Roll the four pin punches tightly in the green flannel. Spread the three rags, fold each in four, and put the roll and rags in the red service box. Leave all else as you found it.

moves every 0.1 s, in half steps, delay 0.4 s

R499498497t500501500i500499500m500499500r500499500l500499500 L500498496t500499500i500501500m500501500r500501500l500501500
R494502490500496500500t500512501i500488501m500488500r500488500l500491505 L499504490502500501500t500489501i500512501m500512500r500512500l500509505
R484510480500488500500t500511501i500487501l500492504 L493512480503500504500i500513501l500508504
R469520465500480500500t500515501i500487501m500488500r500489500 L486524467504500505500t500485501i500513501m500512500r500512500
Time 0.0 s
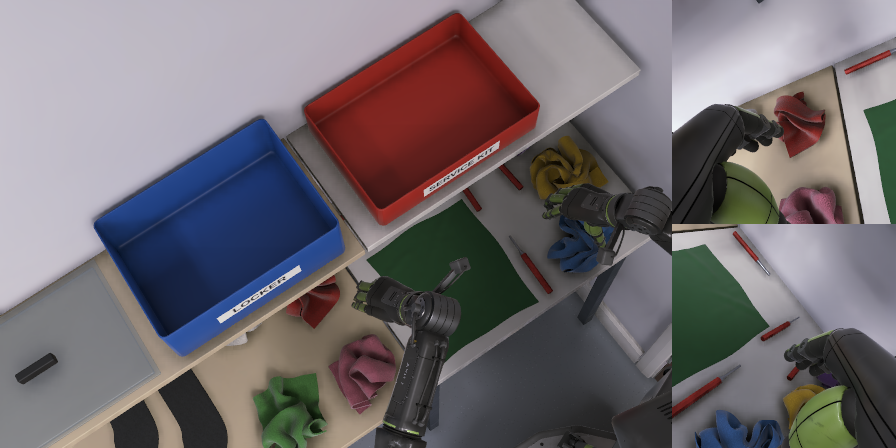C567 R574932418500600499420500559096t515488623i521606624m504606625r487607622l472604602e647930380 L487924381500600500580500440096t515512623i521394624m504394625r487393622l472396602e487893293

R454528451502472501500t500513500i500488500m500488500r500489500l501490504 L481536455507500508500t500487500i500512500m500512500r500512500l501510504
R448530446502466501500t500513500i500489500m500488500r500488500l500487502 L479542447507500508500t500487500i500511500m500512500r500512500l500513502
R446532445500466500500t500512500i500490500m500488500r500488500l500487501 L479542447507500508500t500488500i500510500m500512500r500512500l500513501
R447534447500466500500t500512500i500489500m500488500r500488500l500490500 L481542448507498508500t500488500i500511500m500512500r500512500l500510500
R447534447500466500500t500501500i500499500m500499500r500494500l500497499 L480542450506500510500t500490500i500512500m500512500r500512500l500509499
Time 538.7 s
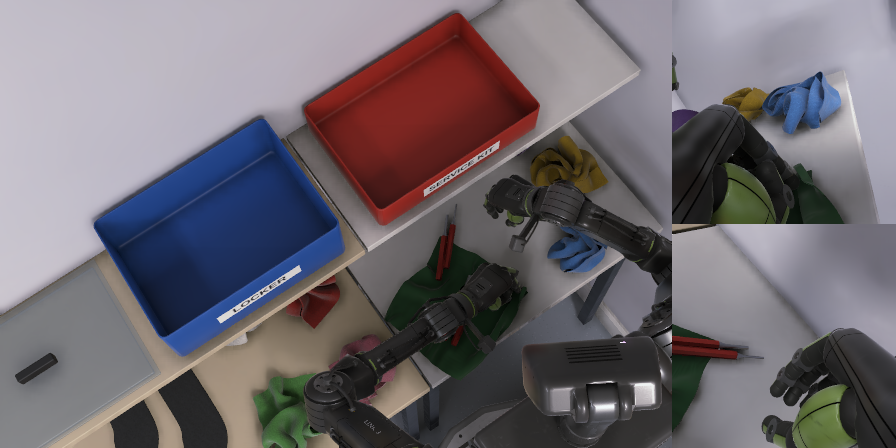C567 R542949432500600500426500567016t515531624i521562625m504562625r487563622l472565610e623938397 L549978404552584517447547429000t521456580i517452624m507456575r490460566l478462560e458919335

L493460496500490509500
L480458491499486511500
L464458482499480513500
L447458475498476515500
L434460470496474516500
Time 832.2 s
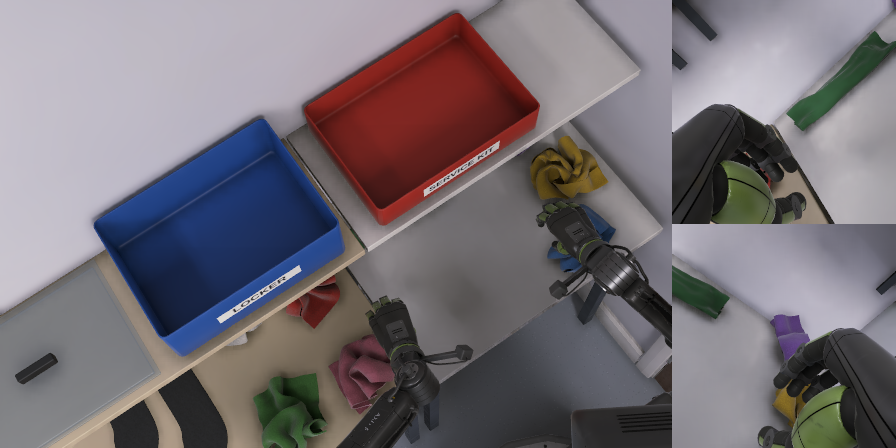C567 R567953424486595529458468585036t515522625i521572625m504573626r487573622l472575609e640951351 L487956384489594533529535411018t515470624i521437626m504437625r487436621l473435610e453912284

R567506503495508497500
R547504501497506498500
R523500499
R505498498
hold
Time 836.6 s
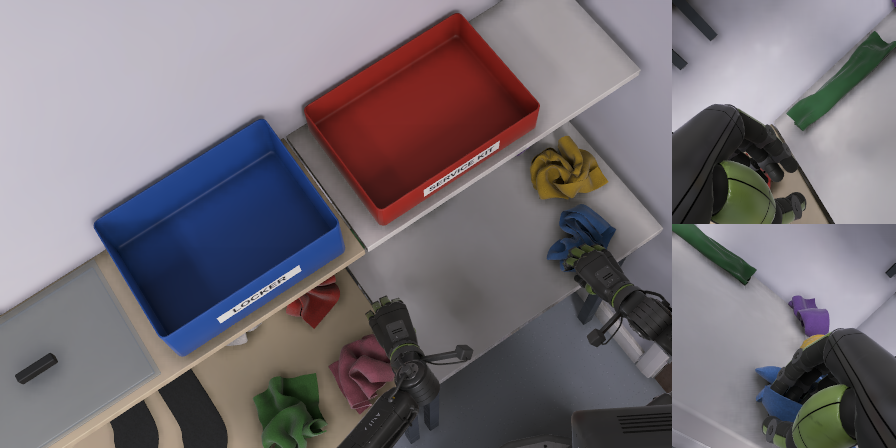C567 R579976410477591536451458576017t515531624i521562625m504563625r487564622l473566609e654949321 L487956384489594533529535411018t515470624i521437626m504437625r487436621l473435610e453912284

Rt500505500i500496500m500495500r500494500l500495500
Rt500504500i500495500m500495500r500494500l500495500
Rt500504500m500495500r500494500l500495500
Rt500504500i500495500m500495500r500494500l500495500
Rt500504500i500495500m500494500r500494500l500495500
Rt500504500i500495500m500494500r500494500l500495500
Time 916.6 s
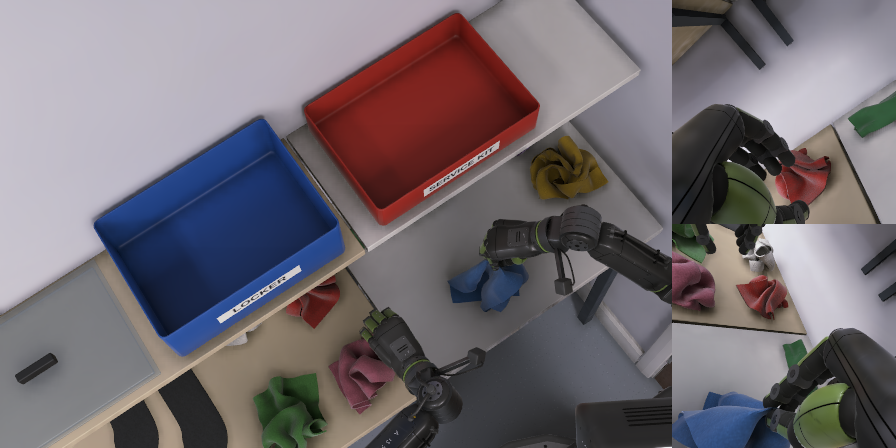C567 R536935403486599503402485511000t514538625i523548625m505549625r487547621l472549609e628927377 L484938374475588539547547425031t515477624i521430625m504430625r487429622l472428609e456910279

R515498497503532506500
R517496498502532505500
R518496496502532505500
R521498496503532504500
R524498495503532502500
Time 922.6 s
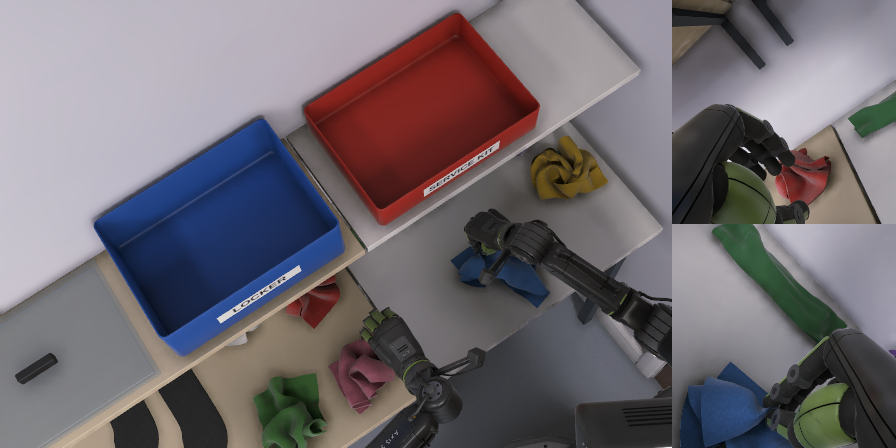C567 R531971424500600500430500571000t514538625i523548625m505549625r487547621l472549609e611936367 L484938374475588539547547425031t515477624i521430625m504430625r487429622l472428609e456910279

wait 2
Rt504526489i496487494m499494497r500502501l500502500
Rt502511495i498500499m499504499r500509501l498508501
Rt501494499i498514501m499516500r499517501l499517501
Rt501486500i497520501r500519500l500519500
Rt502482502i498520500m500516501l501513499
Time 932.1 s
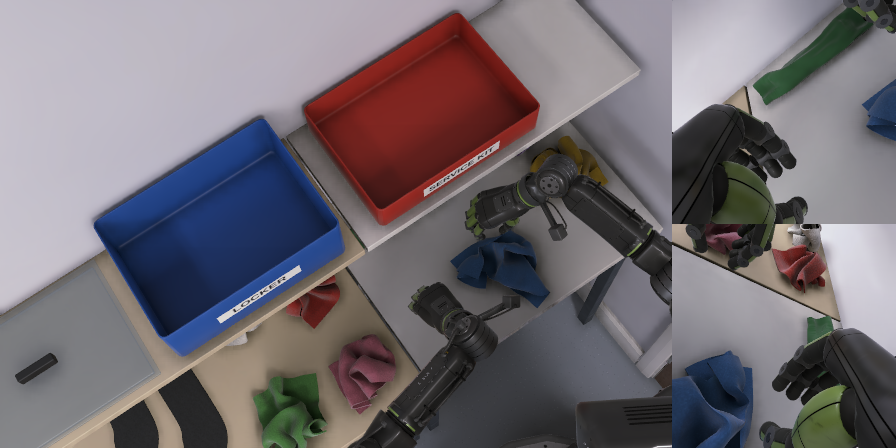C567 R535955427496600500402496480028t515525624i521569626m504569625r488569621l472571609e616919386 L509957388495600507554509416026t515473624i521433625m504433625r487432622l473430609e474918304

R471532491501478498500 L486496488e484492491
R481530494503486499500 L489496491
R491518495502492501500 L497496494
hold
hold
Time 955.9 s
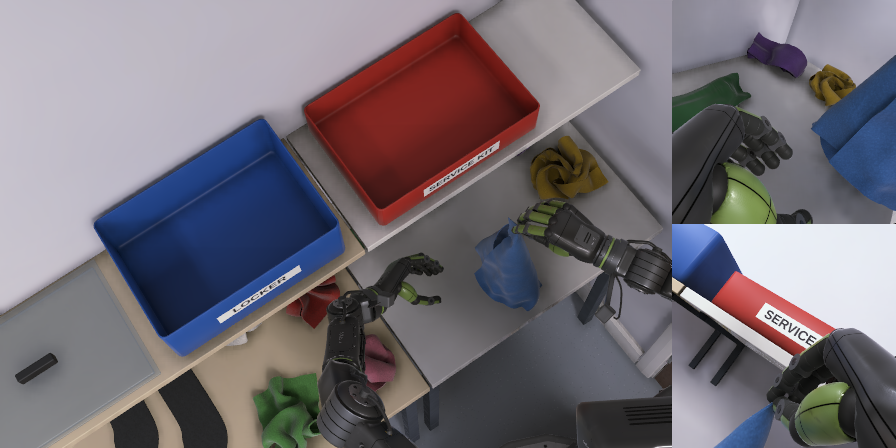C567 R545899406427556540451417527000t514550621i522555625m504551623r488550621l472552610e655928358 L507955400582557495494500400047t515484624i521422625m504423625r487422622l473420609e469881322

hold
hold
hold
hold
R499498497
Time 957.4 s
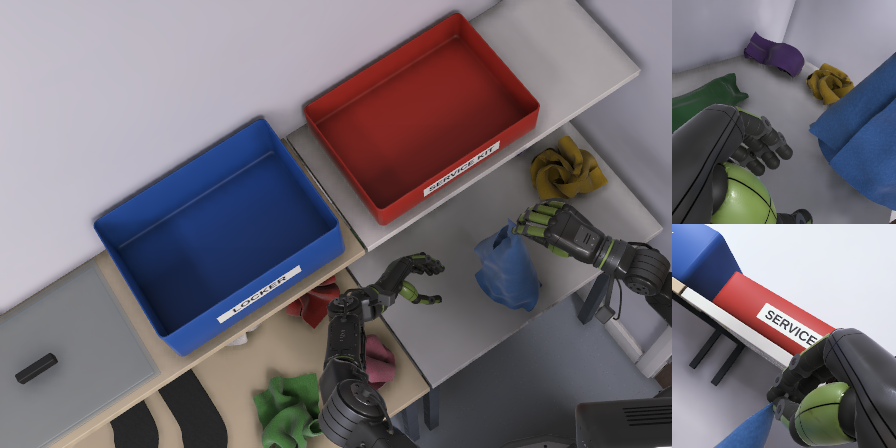C567 R545899405427556540451417527000t514550621i522555625m504551623r488550621l472552610e641940349 L508955401581559493491500400045t515483624i521423625m504424625r487423622l473420609e470881322

L539498520504524514500i500501500e560530529
L539500517505522512500e565534527
L532498513506518510500t500501501e563532522
L524498506502512508500e553528516
L513498501500506504500e532518509
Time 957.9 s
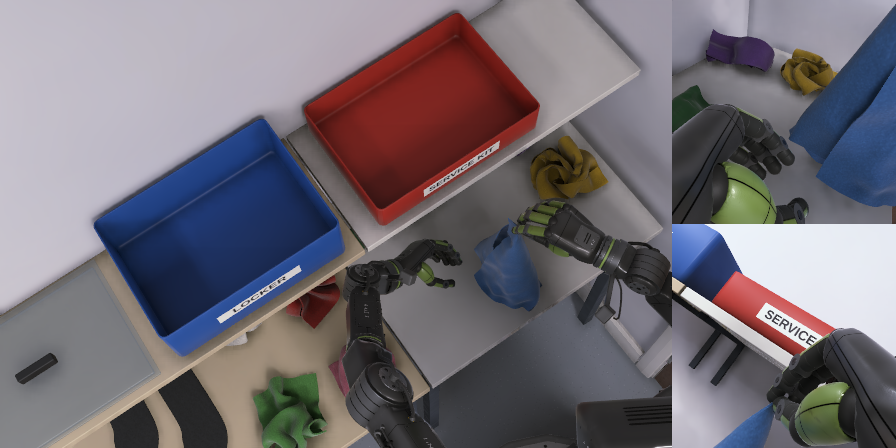C567 R545899406427556540451417527000t514550621i522555625m504551623r488550621l472552610e641940349 L516955407569569479470500405032t515476624i521429625m504429625r487428622l473426609e481885330

L504498497502502501500e512510502
hold
L498496495
hold
hold
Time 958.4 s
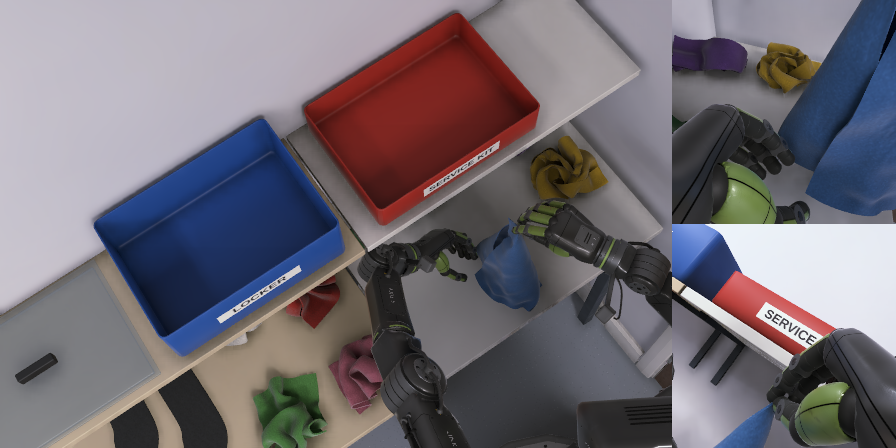C567 R545899406427556540451417527000t514550621i522555625m504551623r488550621l472552610e641940349 L523956410561574472459500409033t515477625i521429625m504429625r487428622l473427609e495892335

hold
hold
hold
L499496493
hold
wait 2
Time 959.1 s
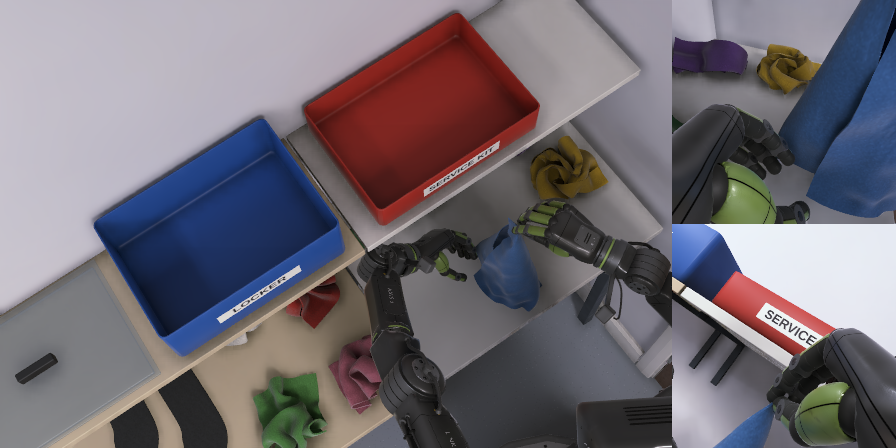C567 R545899406427556540451417527000t514550621i522555625m504551623r488550621l472552610e641940349 L522956410561575473459500409033t515477625i521429625m504429625r487428622l473427609e494892335

hold
hold
L506500494
L510502494
L514504492
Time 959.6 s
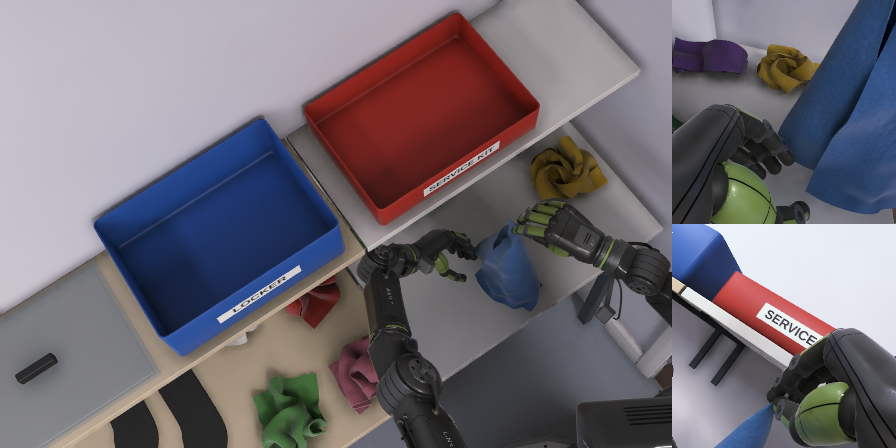C567 R545899406427556540451417527000t514550621i522555625m504551623r488550621l472552610e641940349 L522956410561574473459500409033t515477625i521429625m504429625r487428622l473427609e493891335

L518506487498500499500
L518504485e483494493
L517502482e474492490
L513502480e475490488
L514502478e478490490
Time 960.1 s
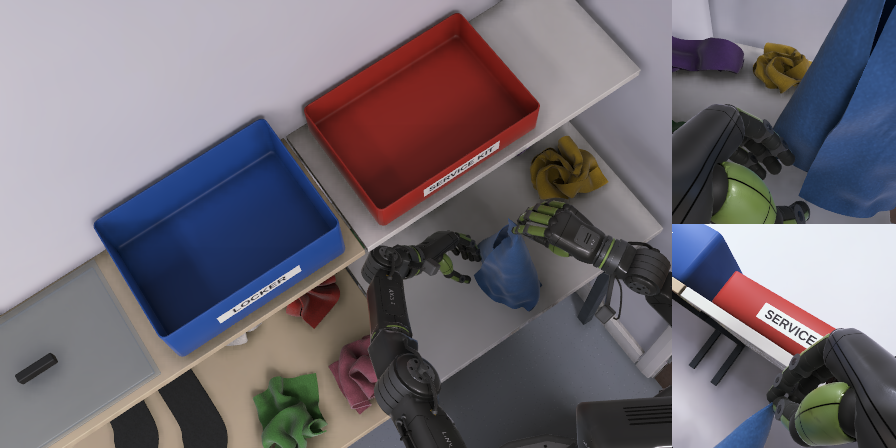C567 R545899406427556540451417527000t514550621i522555625m504551623r488550621l472552610e641940349 L525957409561574472459500409033t515477625i521429625m504429625r487428622l473427609e492890334

L512498482e481494489
L510498487e487500490
L505498491
hold
L499496497
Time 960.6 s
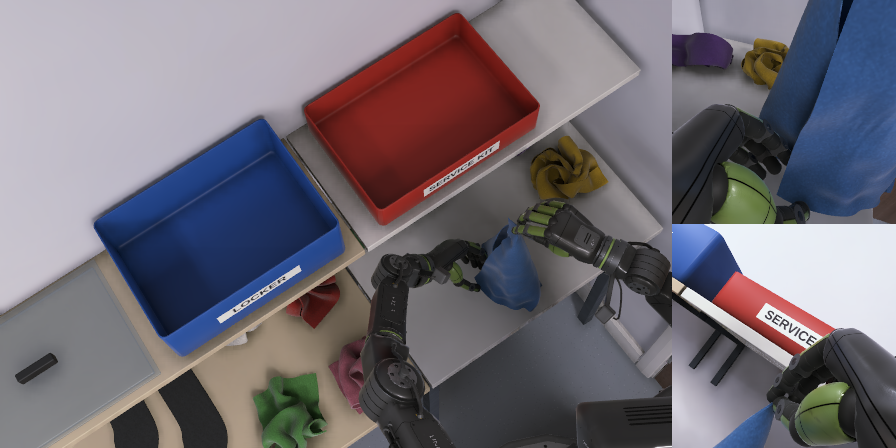C567 R545899406427556540451417527000t514550621i522555625m504551623r488550621l472552610e641940349 L529958405561574472459500409033t515477625i521429625m504429625r487428622l473427609e486888332

hold
hold
hold
L499498497
L500500500
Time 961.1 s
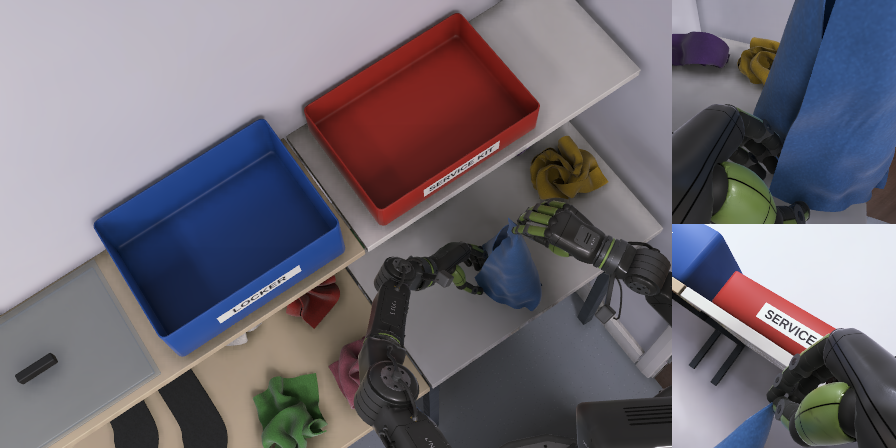C567 R545899406427556540451417527000t514550621i522555625m504551623r488550621l472552610e641940349 L530958404561574472459500409033t515477625i521429625m504429625r487428622l473427609e484887331

hold
hold
hold
hold
hold
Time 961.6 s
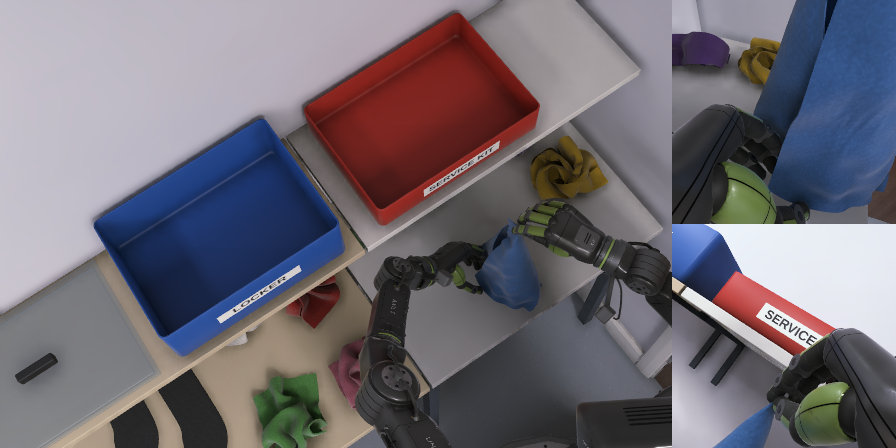C567 R545899406427556540451417527000t514550621i522555625m504551623r488550621l472552610e641940349 L530959404561574472459500409033t515477625i521429625m504429625r487428622l473427609e484888331

hold
hold
hold
Lt500497500i500502500m500503500r500503500l500502500
Lt500494500i500504500m500505500r500506500l500505500
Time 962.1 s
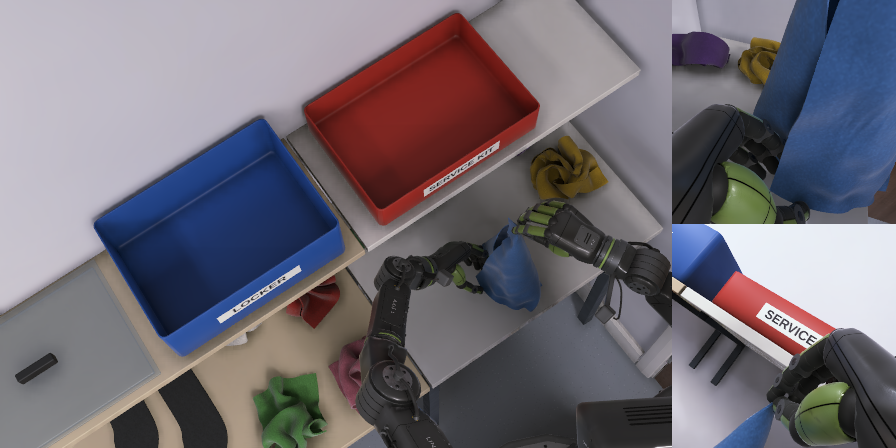C567 R545899406427556540451417527000t514550621i522555625m504551623r488550621l472552610e641940349 L530959404561574472459500409033t515477625i521429625m504429625r487428622l473427609e484888331

Li500504500m500505500r500506500
Lt500494500i500504500m500505500r500506500l500505500
Lt500495500i500504500m500505500r500506500l500505500
Lt500495500i500504500m500505500r500506500l500505500
Lt500495500i500505500m500505500r500506500l500505500
Lt500495500i500505500m500505500r500506500l500506500
Lt500495500i500505500m500505500r500506500l500506500
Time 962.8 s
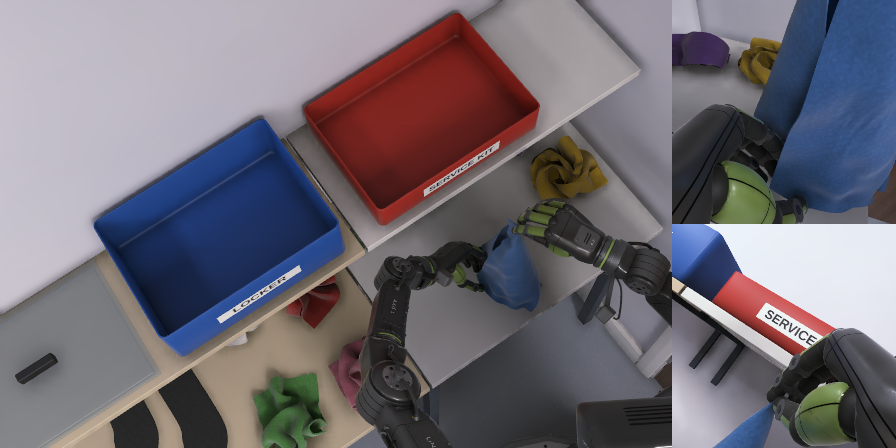C567 R545899406427556540451417527000t514550621i522555625m504551623r488550621l472552610e641940349 L530959404561574472459500409022t515471625i521434625m504434625r487434622l472432609e484888331

Lt500495500i500505500m500506500r500506499l500506500
Lt500495500i500505500m500506500r500507499l500506500
Lt500494500i500505500m500506500r500506500l500506500
Lt500494500i500505500m500506500r501505500l500506500
Lt500493499i500506499m500506499l501505500
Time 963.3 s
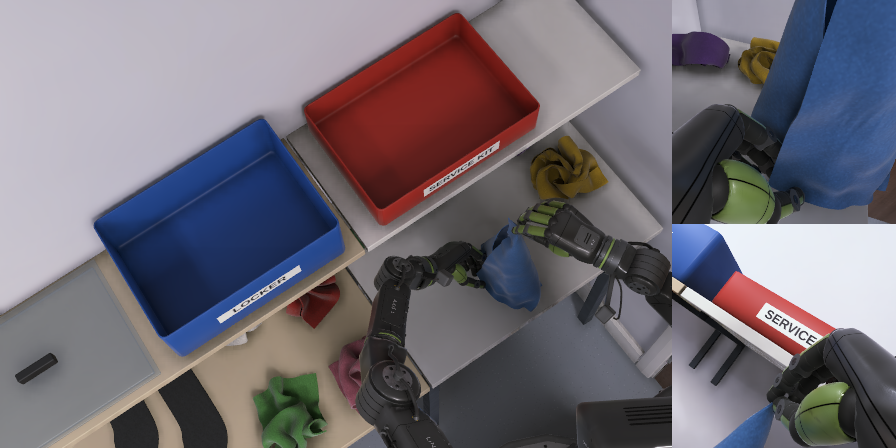C567 R545899406427556540451417527000t514550621i522555625m504551623r488550621l472552610e641940349 L530959404561574472459500409008t515464625i521441625m504442626r487444622l472440609e484888331

Li500507499
Lt500496498i500507498r500501500
Lt500494498i500504499
Lt501482494i499508497m501506497
Lt503471488i498513494m501509495
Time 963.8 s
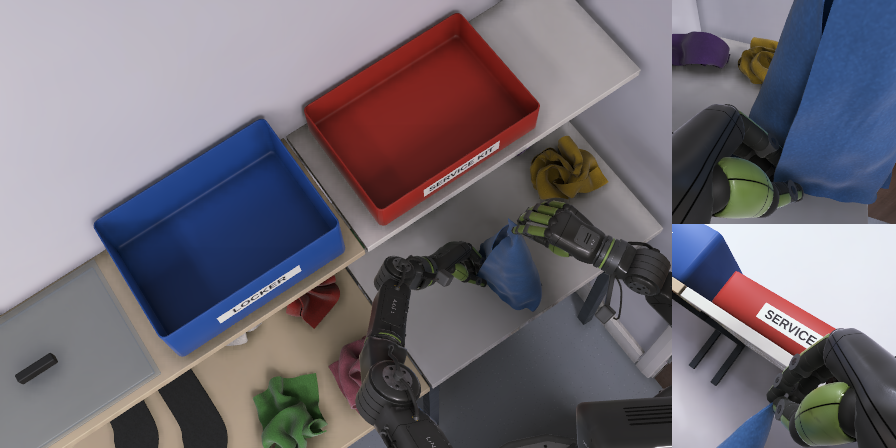C567 R545899406427556540451417527000t514550621i522555625m504551623r488550621l472552610e641940349 L530959404561574472459500409000t515460626i521446626m504449627r488452622l472449610e484888331

Lt503466484i498517492m501510494
Lt503467485
Lm503509495
hold
hold
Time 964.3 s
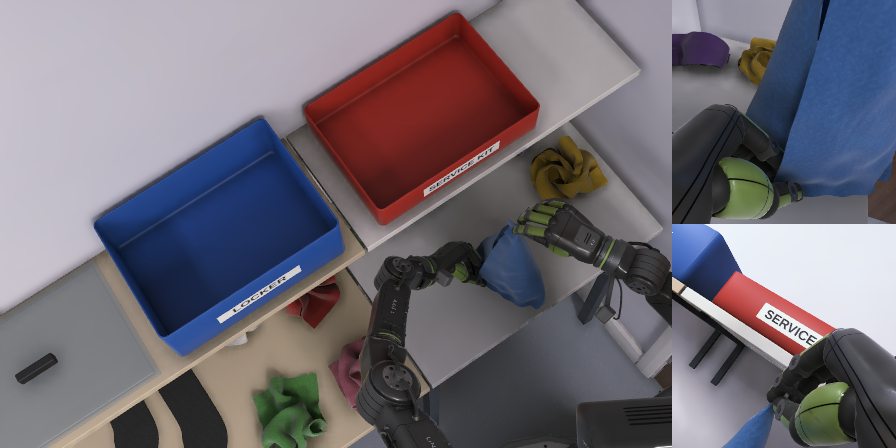C567 R545899406427556540451417527000t514550621i522555625m504551623r488550621l472552610e641940349 L530959404561574472459500409000t515460626i521448626m503451626r488453622l473451610e484888331

hold
hold
hold
hold
hold
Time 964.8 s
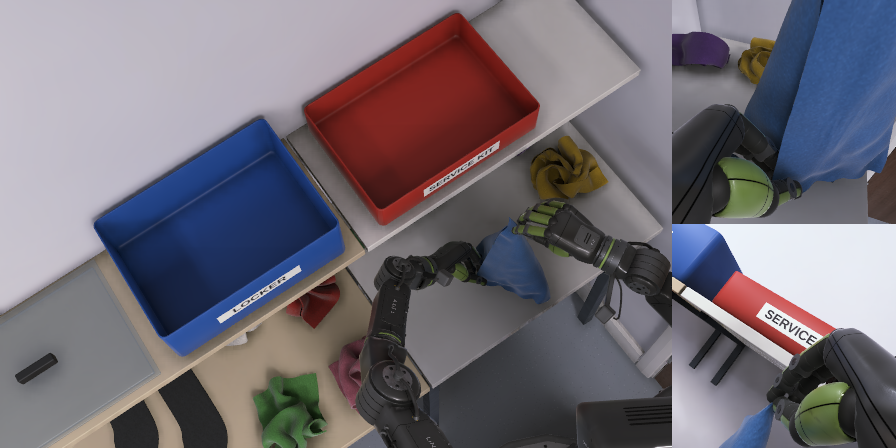C567 R545899406427556540451417527000t514550621i522555625m504551623r488550621l472552610e641940349 L530959404561574472459500409000t515458625i517446626m506450626r488453622l473451610e484888331

hold
hold
hold
hold
hold
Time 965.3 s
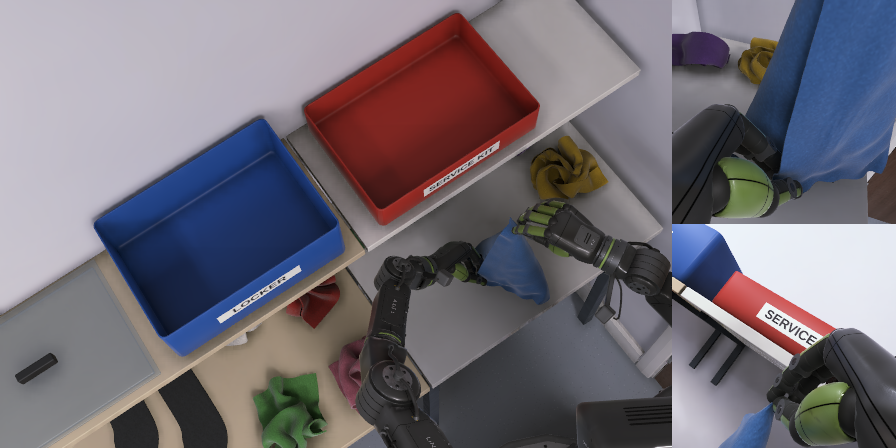C567 R545899406427556540451417527000t514550621i522555625m504551623r488550621l472552610e641940349 L530959404561574472459500409000t516458625i518446626m507450626r488453622l473451610e484888331

hold
hold
hold
hold
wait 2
Le500506496
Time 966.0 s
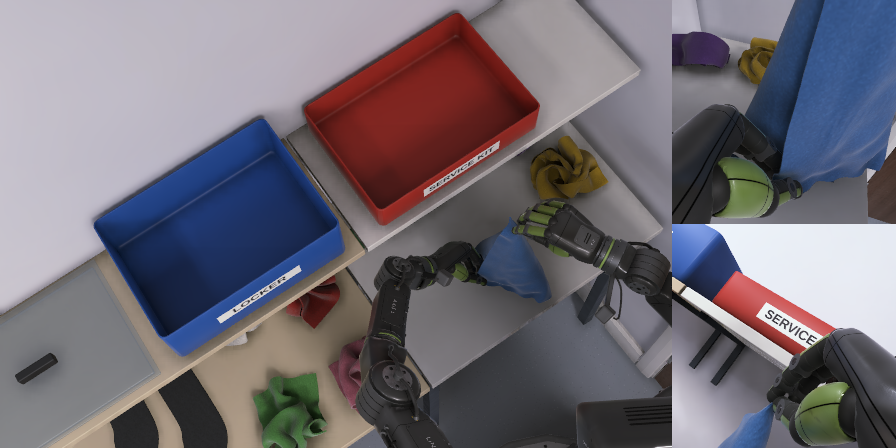C567 R545899406427556540451417527000t514550621i522555625m504551623r488550621l472552610e641940349 L530959404561574472459500409000t516458625i518446626m507450626r488453622l473451610e484888331

Le496516491
Le495524488
L498498495e493528487
Le494528485
Le500530488
Le502530488
Le504530489
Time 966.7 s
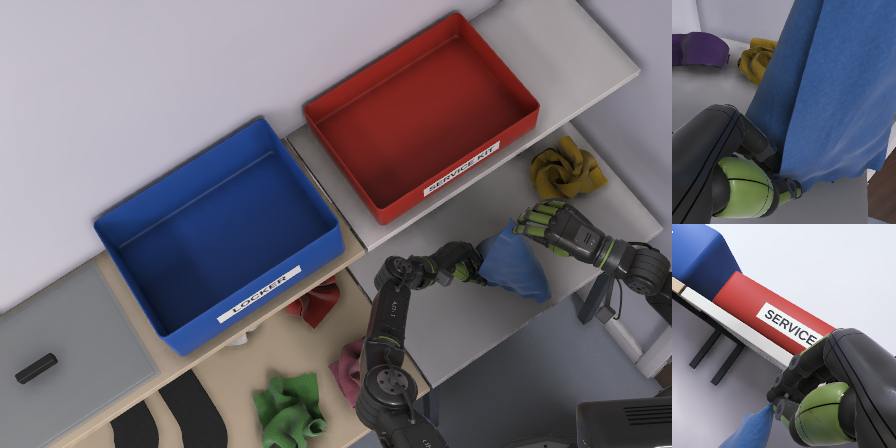C567 R545899406427556540451417527000t514550621i522555625m504551623r488550621l472552610e641940349 L531959404561574472459500409000t516458625i518446626m507450626r488453622l473451610e483891330

Le506530490
L499498497e509530491
Le512530491
Le516528493
Le517526491
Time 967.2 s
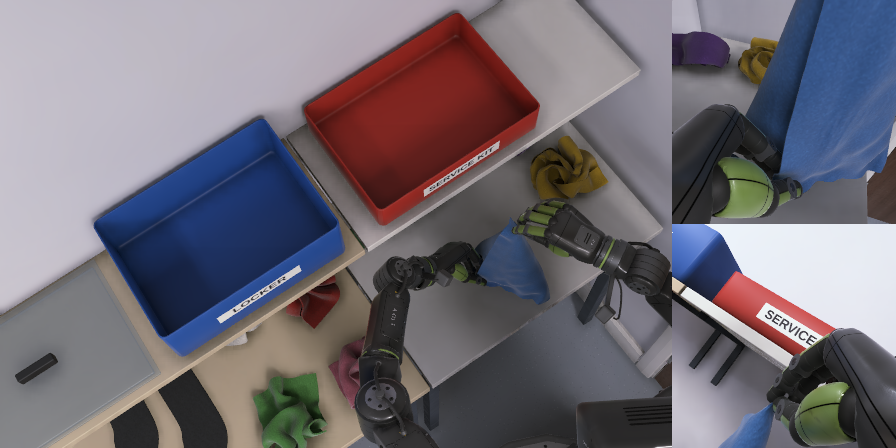C567 R545899406427556540451417527000t514550621i522555625m504551623r488550621l472552610e641940349 L530959404561574472459500409000t516458625i518446626m507450626r488453622l473451610e482898326

L500500496e518528492
Le516522495
hold
hold
L499498497
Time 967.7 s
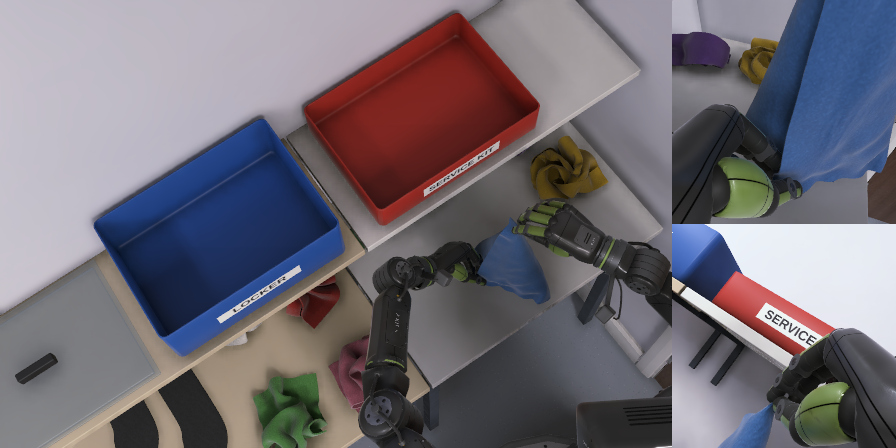C567 R545899406427556540451417527000t514550621i522555625m504551623r488550621l472552610e641940349 L530958404561574472459500409000t516458625i518446626m507450626r488453622l473451610e485906323

hold
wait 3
L491492491503494502500
R502498497500504500500 L482486483507488504500
R502500497500506500500 L471482474510484506500
R502502497498508499500 L469476469512482507500
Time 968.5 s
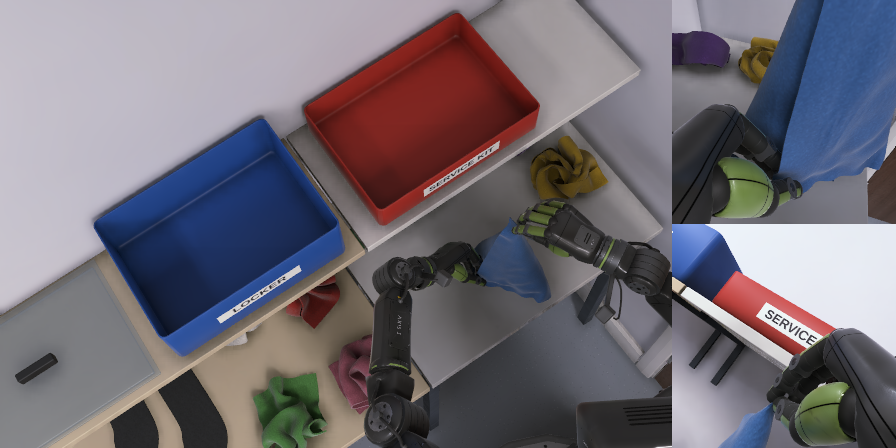C567 R545899406427556540451417527000t514550621i522555625m504551623r488550621l472552610e641940349 L530959404561574472458500409000t516458625i518446626m507450626r488453622l473451610e487909323

R504502497 L475478475510484506500
R503502499500504500500 L485484482508488502500
R504502500500504500500 L500480491509494500500e466468488
R503500499499504497500 L503480490508496502500e450420504
R503500499501504498500 L483486486506490506500e442392504
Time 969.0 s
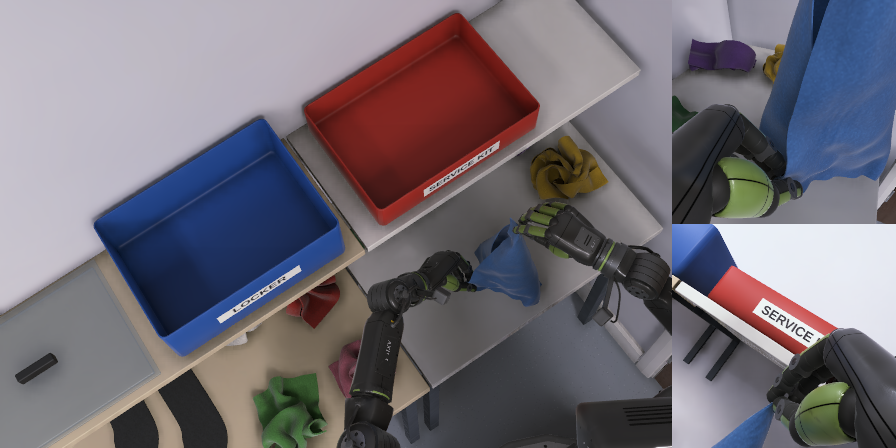C567 R546899406429556543452417529000t515550621i522555625m504551623r488550621l472552610e639941347 L524955399560579486470505405000t516458625i518447626m507450626r488453622l473451610e475911311

R503502499500506500500 L473484478509482508500m498510495e447388496
R505504498498508499500 L478476474514480508500e462384499
R505504498498508499500 L482472474515480511500e478380506
R507504499499508497500 L483474477514480512500
R508506502499508497500 L488472480515482511500
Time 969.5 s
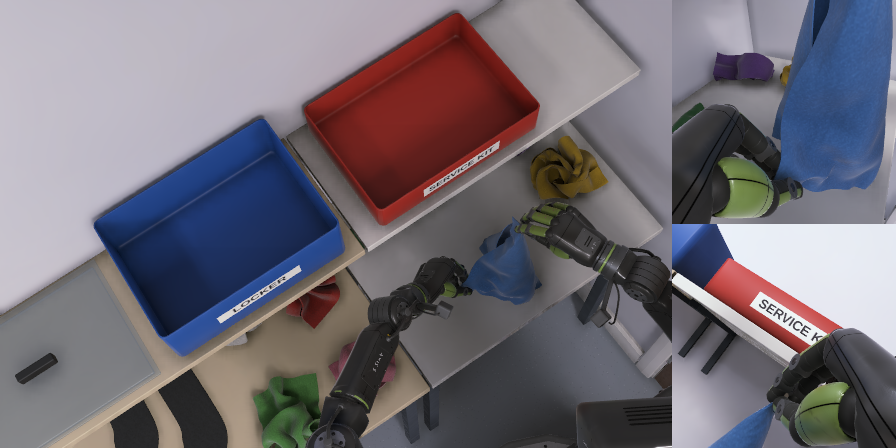C567 R547901406431557545453418531000t515550621i522556625m504551623r488550621l472552610e637942345 L521951397558582497479511403000t516458625i518447626m507450626r488453622l473451610e462897307

R508506502498508499500 L487472479514482512500e512420511
R506506501498510499500 L487472479514480512500e512436507
R506504501498510499500 L487472479514480512500e507454499
R504504500499508497500 L488472480514480512500e501470494
R506506501499508497500 L487472482514480512500e501480494
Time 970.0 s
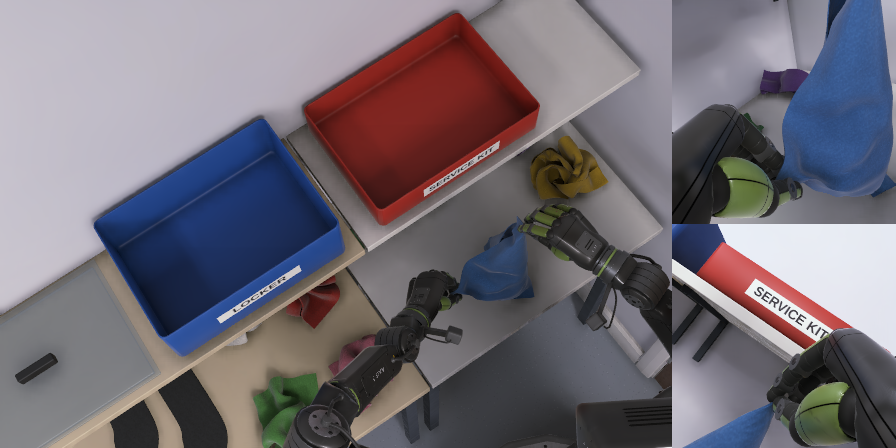C567 R548902407436559550454419536000t515550621i522556625m504551623r488550621l472552610e634944340 L516944391548585519496524403000t516459625i517447626m504452626r488453622l473451610e458866309

R506508501498508499500 L491472483514480512500e500486496
R506508501498508499500 L494472485514480512500e499494497
R506506501499508497500 L496472486513480514500e496502495
R506508501499508497500e498504492 L496474486510480515500e497508498
R506508501498508499500e504500493 L496472486511480513500e497512501
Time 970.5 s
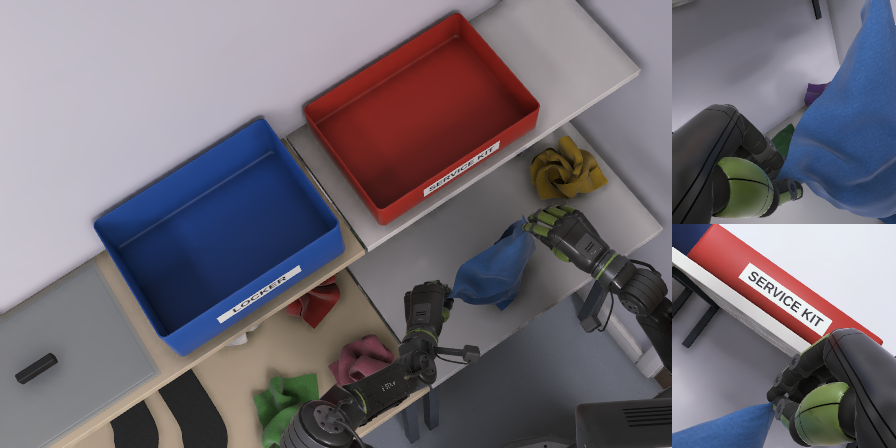C567 R550905408441560554456420541000t515550620i522556625m504551623r488550621l472552610e630946336 L512937387532586539511537408000t516459625i517447626m504452625r488453622l473451610e459853309

R506506501498508499500e502500492 L497472489513480514500e496518503
R506506501498508499500e498502495 L498474487512480516500e498526503
R504508500498510499500e498502495 L498472487510480515500e499528506
R504508500499510497500e497500494 L497472489511480513500e501532507
R504506500499508497500e497500494 L497472489511478513500e503536511
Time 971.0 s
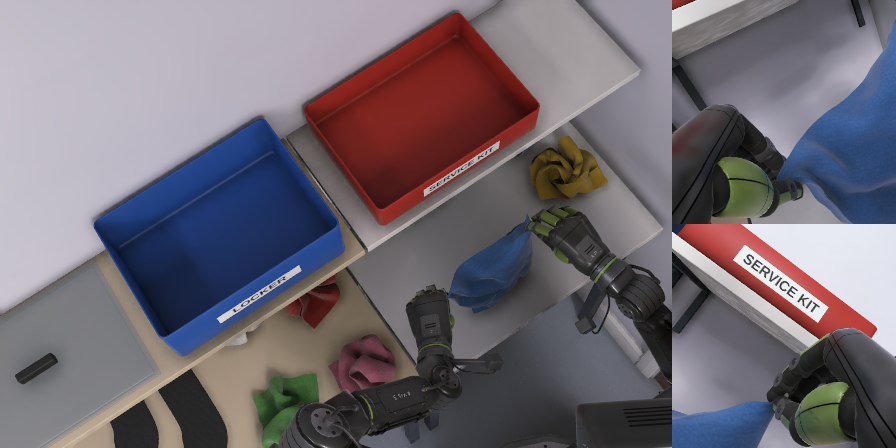C567 R552907409446562557458422545000t515550620i522556625m504551623r488550621l472552610e629947333 L510930384512584553523549416000t516459625i517447626m504453625r488453622l473451610e458854308

R504508500497508498500 L499474490511478513500e510532519
R504508500497508498500e496502495 L500476491510480515500i503517493e519524527
R504508500498508499500e501502498 L503476495510478515500e524516534
R504508500498508499500e499502497 L503476495510478515500e530512537
R504506500498508499500e495500497 L503476495508478514500e532508536
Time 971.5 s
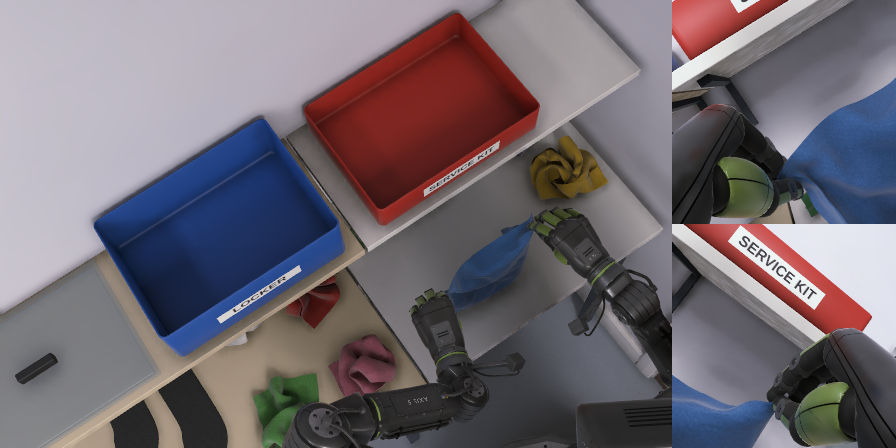C567 R553910410452564560460423550000t515550620i522556625m504551623r488550621l472552610e629947331 L508922381490579561531561427000t516459626i517447626m504453625r488453622l473451610e458862310

R503506499498508499500e497500498 L503476495509480512500
R501506498498506499500e499500502 L502482497508484511500
R501502498498504499500e503498504 L501486498505488507500
R501500498e503498504
Re499500502
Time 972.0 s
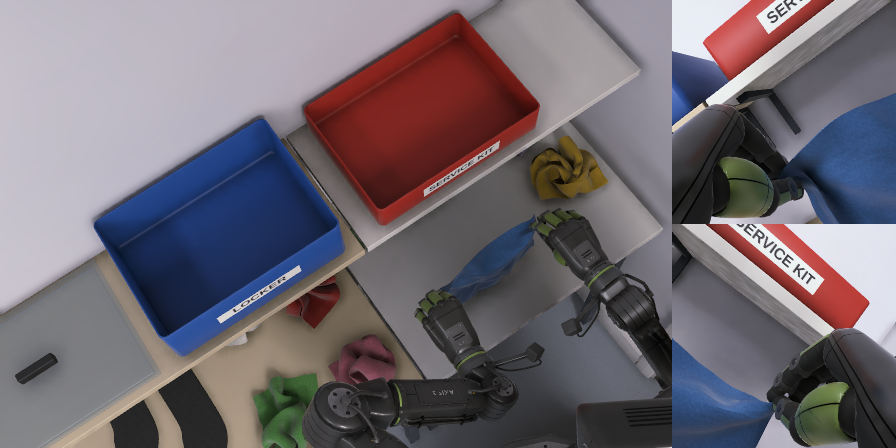C567 R554913411458566562463425555000t515550620i522556625m504551623r488550621l472552610e628947329 L507916381467570563535571439000t516459626i517447626m504453625r488453622l473451610e465866318

hold
L500498496
hold
hold
hold
